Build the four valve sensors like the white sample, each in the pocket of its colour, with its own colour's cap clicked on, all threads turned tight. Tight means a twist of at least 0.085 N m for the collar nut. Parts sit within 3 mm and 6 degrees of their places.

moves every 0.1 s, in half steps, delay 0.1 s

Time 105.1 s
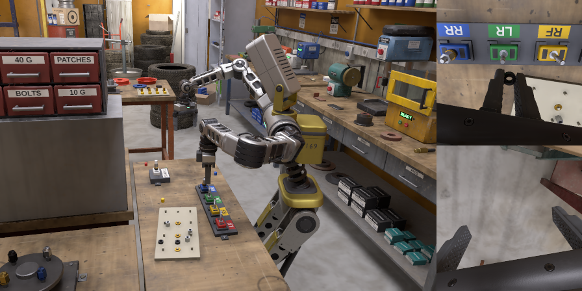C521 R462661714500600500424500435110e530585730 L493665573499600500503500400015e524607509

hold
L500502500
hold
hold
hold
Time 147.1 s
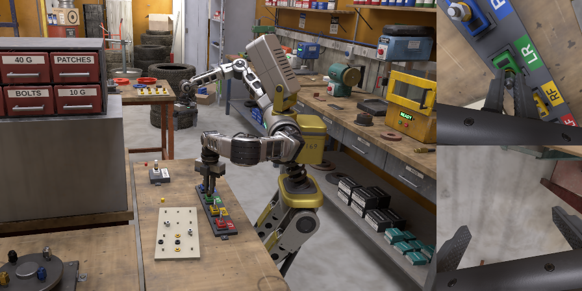C521 R462661714500600500424500435110e530585730 L495678576500600500579500439013e521608511

L500502500500602500500
L500500500500604500500e500500500
L500500500500604500500
L500500500500602500500
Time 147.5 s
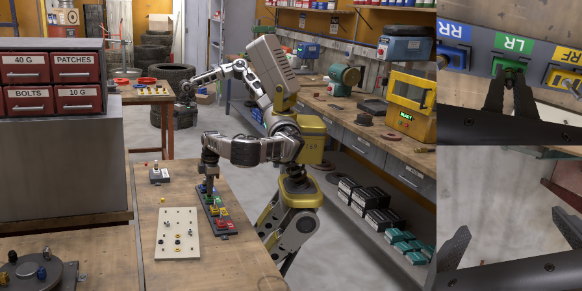C521 R462661714500600500424500435110e530585730 L495678576500600500512500401013e521608511

L500500500500602500500e501502497
L500500500500602500500
L500500500500602500500
L500500500500580500500
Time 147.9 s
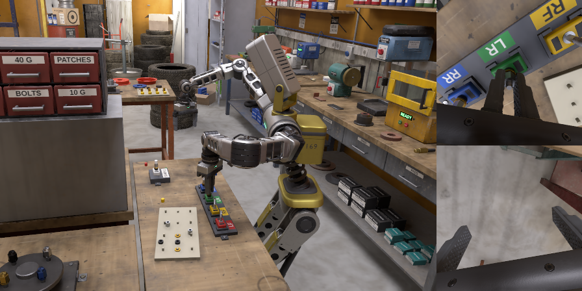C521 R462661714500600500424500435110e530585730 L495678576500600500439500421013e521609510

L500500500500538500500
hold
hold
L500500500500500500511
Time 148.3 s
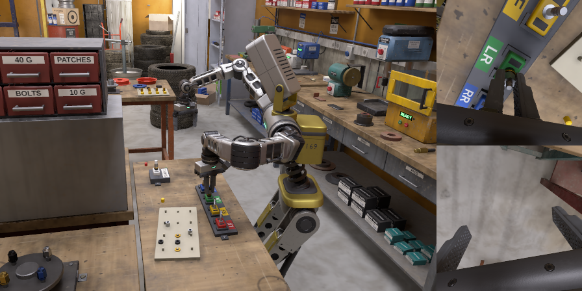C521 R462661714500600500424500435110e530585730 L495678576500600500415500448013e521610510

hold
L500500500500492500500e499494503
L500500500500454500500e499494503
L500500500500416500500
